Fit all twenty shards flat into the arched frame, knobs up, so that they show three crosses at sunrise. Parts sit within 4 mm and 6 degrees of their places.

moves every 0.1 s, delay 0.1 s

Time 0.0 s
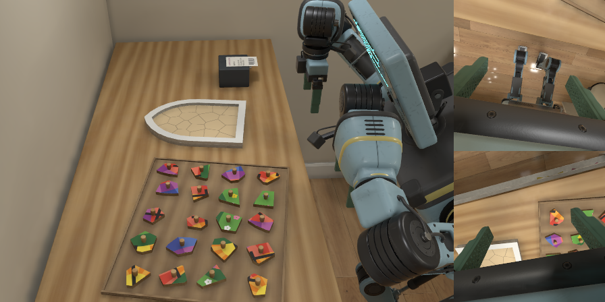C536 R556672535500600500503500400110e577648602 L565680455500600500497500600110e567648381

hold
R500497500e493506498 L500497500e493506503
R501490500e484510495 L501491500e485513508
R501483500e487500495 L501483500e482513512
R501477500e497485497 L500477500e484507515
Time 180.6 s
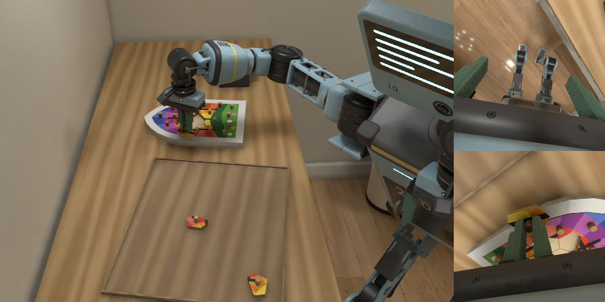C536 R471711564500600499408501540011e545668582 L589658394500600500434500575110e630640340

R508500551501489500500e514504506
R507501546500489500500e512503505
R506504535500489500500
R504508524501490500500
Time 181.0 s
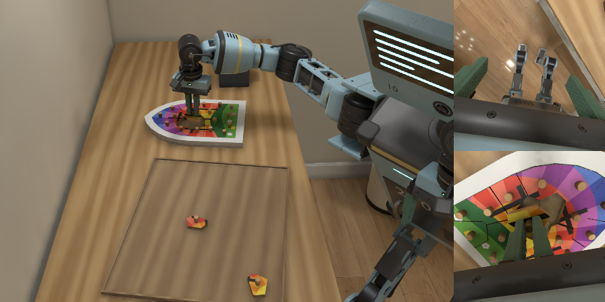C536 R475711585500600499403500523011e550669584 L589658394500600500434500575110e630639340

R502512514501493500500
R501514507500496500500
R500510502
hold
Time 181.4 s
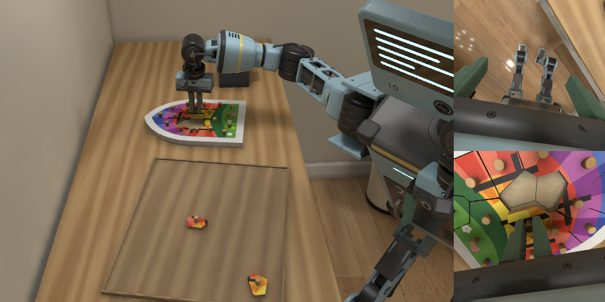C536 R475716590500600500401500514011e551670584 L589658394500600500434500575110e630639340

hold
hold
hold
R500502499
R500503499
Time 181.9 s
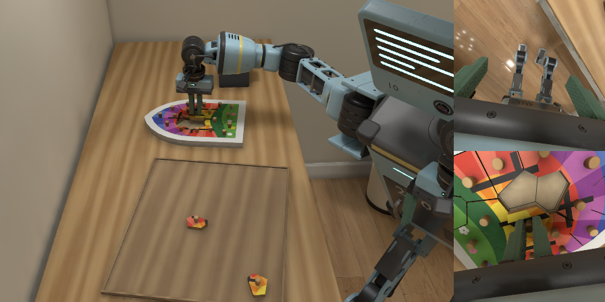C536 R475717590500600500401500514011e551670584 L589658394500600500434500575110e630639340

R500504500
R500505501
R500506501
R500505501
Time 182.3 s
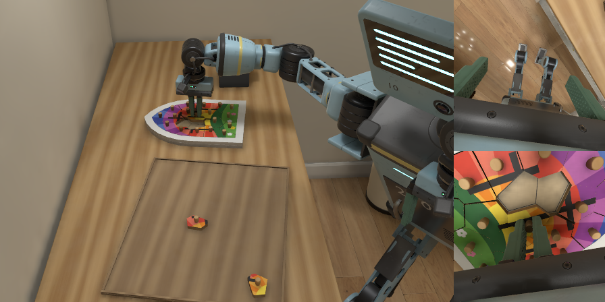C536 R475719590500600500401500514011e551670585 L589658394500600500434500575110e630639340

R501504502
R501503503
R501502502
hold
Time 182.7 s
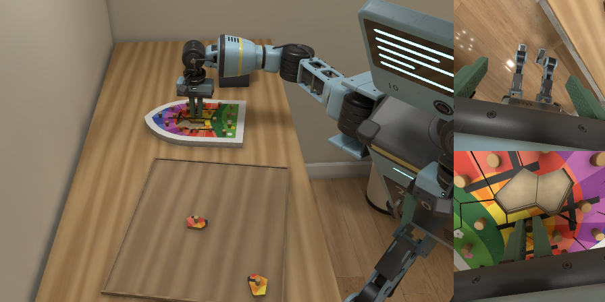C536 R476721591500600500401500514011e552670585 L589658394500600500434500575110e630639340

hold
R500500500500500500516
hold
hold
hold
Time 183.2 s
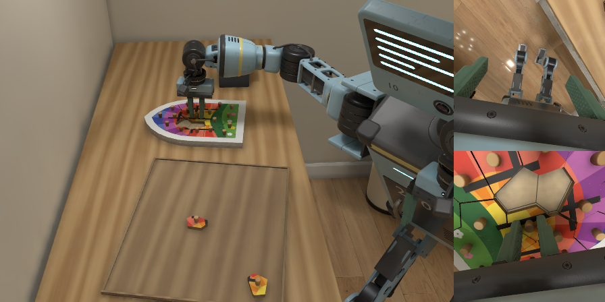C536 R476721591500600500401500514027e552670585 L589658394500600500434500575110e630639340

R500499499
R500492499500502500500
R500485499500505500500e499502500
R500485492500510500500
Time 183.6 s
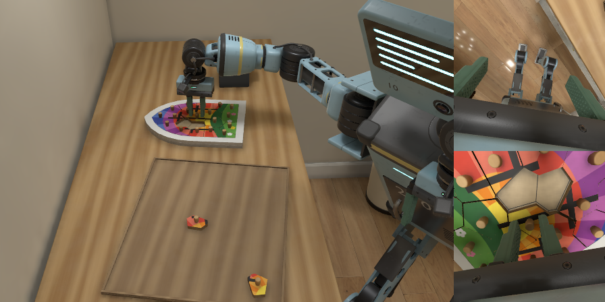C536 R476717591500600500402500518027e552670585 L589658394500600500434500575110e630640340

R501489482500514500500
R501494469500516500500
R502498458500517500500
R502499451500516500500e496502499
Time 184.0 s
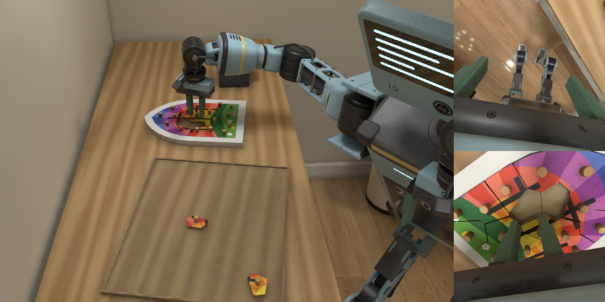C536 R476714581500600500407500537027e552670585 L589658394500600500434500575110e630640340

R502500447500516500500e493503497
R502500445499517500500e489501495
R503500445499517499500e486498495
R503500446500517499500e483497492
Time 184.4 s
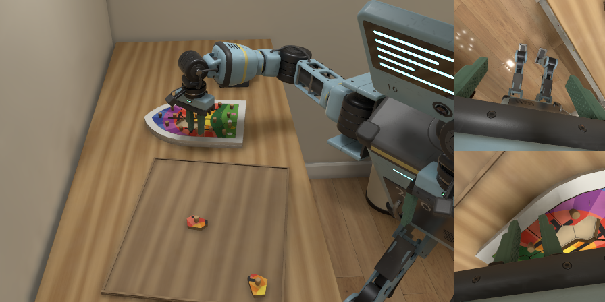C536 R477714558500600500419500559027e549670584 L589658394500600500434500575110e630640340

R503500446500517500500e480497490
R502500446499516500500e478497488
R502500446499516500500e476496486
R502500446500517500500e473495483
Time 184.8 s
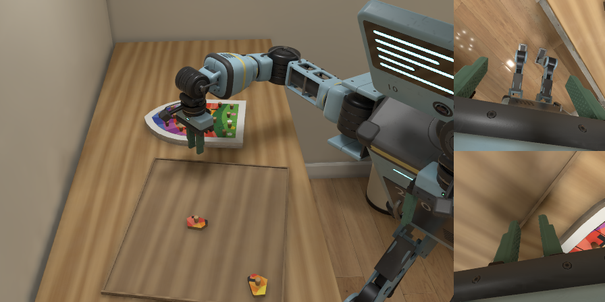C536 R478714531500600500438500579027e538669578 L589658394500600500434500575110e630640340

R503500445500517500500e473495480
R503500445499517500500e471495477
R502500446499517500500
R503500446500517500500
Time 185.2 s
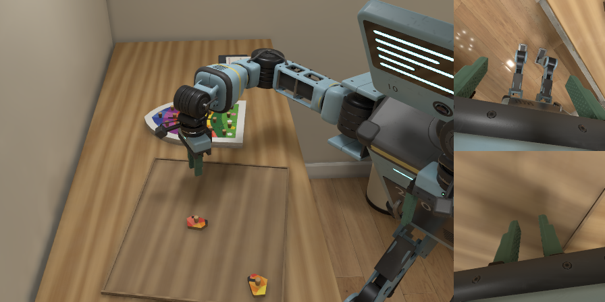C536 R479714507500600500460500592027e525666568 L589658394500600500434500575110e630640340

R503500446500516500500
R502500448499516500500
R502500450499517500500
R502503458500516500500e479495470
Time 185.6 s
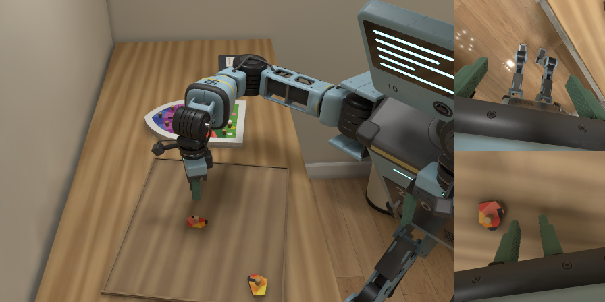C536 R480714484500600500484500599027e512665553 L589658394500600500434500575110e630640340

R502506467500515500500e485495475
R501507479499511500500
R500506488499507500500
R500504495
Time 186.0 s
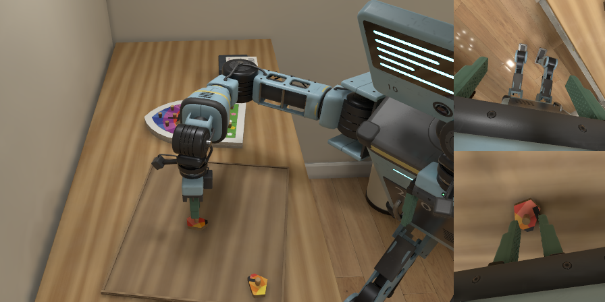C536 R480717474500600500502500600027e508663545 L589658394500600500434500575110e630640340

R500501498500501500500
hold
hold
R501504501
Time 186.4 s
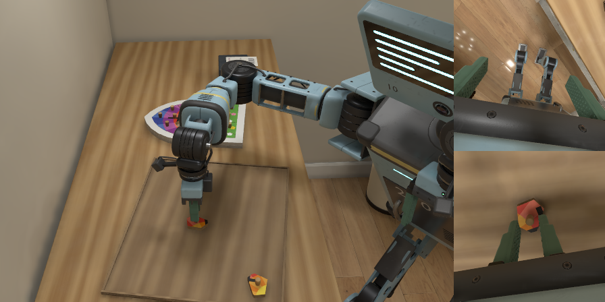C536 R480717474500600500503500600027e507663545 L589658394500600500434500575110e630640340

R501508501
R501510500
R500510500
R500507500
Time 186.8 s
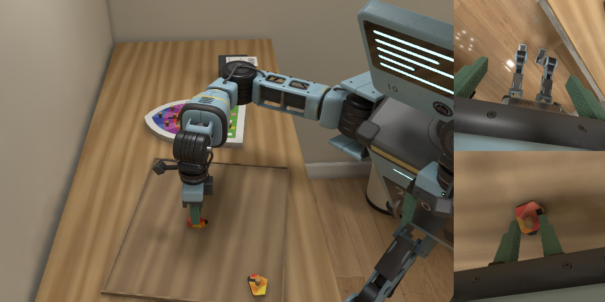C536 R480721474500600500502500600027e507665545 L589658394500600500434500575110e630640340

R500504500
hold
hold
R500500500500500500480
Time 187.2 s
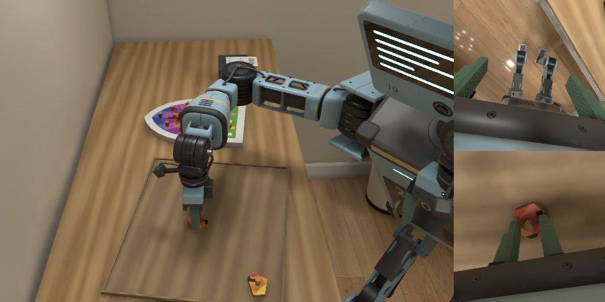C536 R480722474500600500502500600027e507665545 L589658394500600500434500575110e630640340

hold
hold
hold
hold
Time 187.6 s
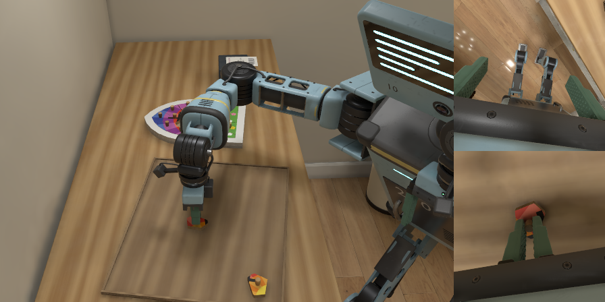C536 R480722474500600500502500600011e507665545 L589658394500600500434500575110e630640340

R500500500500500500496
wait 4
R500490500
R500480501500499500500
R499476506500495500500
R498478513500490500500
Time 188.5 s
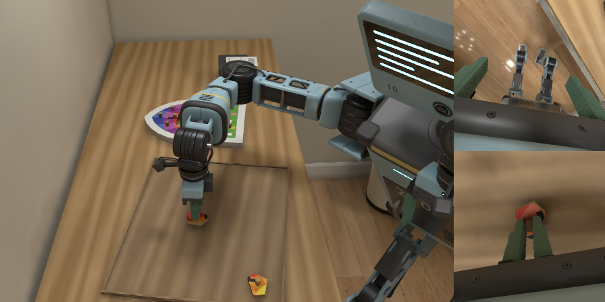C536 R480715475500600500499500600011e508663546 L589658394500600500434500575110e630640340

R496485525500487500500
R495491537500485500500
R493497547500484500500
R492499553500483500500
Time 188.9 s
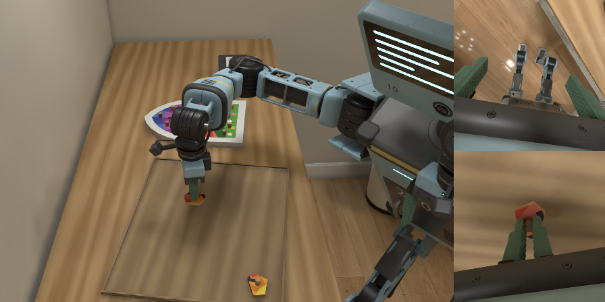C536 R479711487500600500480500598011e512664553 L589658394500600500434500575110e630640340

R492500555501483500500
R492500554501483500500
R492500554500484500500
R492500554500484500500
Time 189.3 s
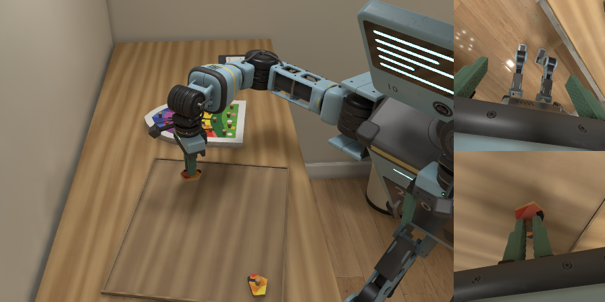C536 R475711510500600500456500590011e523666566 L589658394500600500434500575110e630640340

R492500555500483500500e524507519 Le500500500
R492500555501483500500e522508516
R492500554501483501500
R492500554500483501500
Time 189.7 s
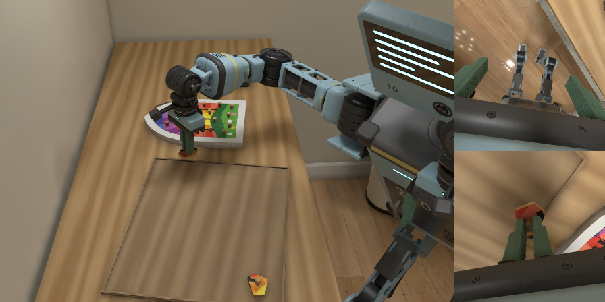C536 R472711534500600500435500576011e534668575 L589658394500600500434500575110e630640340

R492500554500484500500
R492500555501484500500e511502507
R492501554501483500500e508502505
R492500553500483500500e505501504
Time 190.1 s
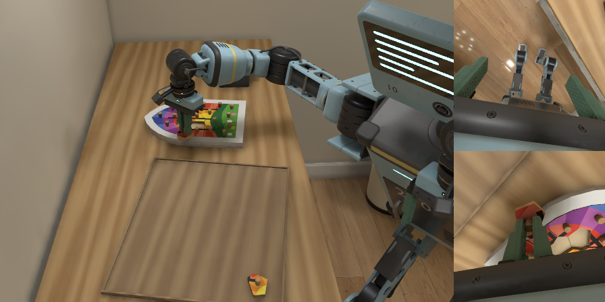C536 R469711558500600500419500558011e541669579 L589658394500600500434500575110e630640340

R492500551501483500500e502500501
R493501546501483501500e499499500
R494504535501484501500e498499499
R496507524501487500500
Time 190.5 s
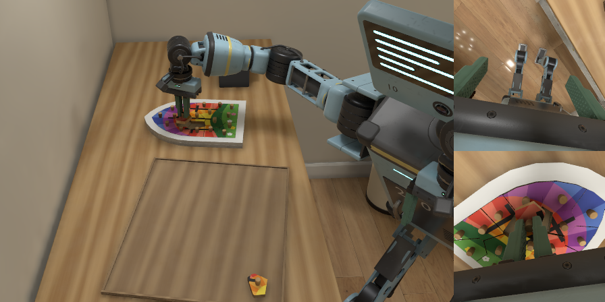C536 R466712581500600500406500533011e541669580 L589658394500600500434500575110e630640340

R498512513501490500500
R499514506500494500500
R500510502
hold
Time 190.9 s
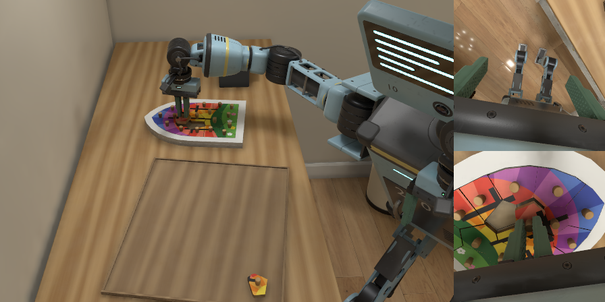C536 R465716585500600500403500524011e541669580 L589658394500600500434500575110e630640340

hold
hold
R500501500
R500502500
R500504500
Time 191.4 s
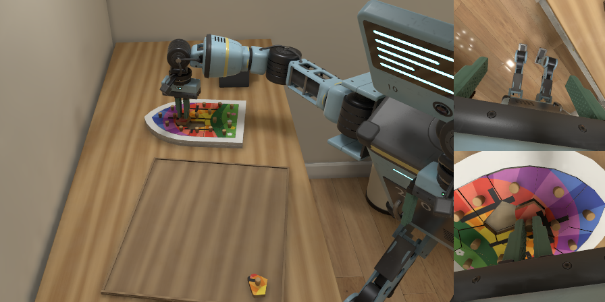C536 R465717585500600500403500524011e541669580 L589658394500600500434500575110e630640340

R500505500
R500505500
R500505500
R500505499
